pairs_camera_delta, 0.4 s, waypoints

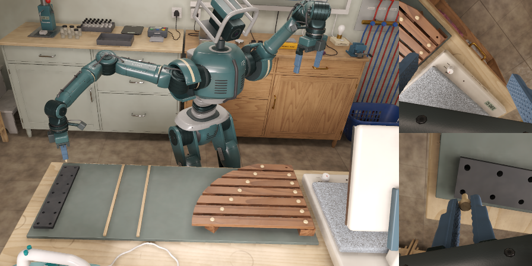R -537 87 1388, -5 83 55, 41 52 -75, 15. L 415 -256 1343, -5 84 54, 81 -29 52, 110. Base. Camera 952, 5 -83 -55

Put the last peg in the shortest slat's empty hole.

R: position x=+89 y=-11 z=-28 rotation rx=+0.8 ry=-10.6 rz=-7.0 grip=-15 | L: position x=+0 y=+0 z=+0 | base forward=+0 left=+0 turn_left=+0.0
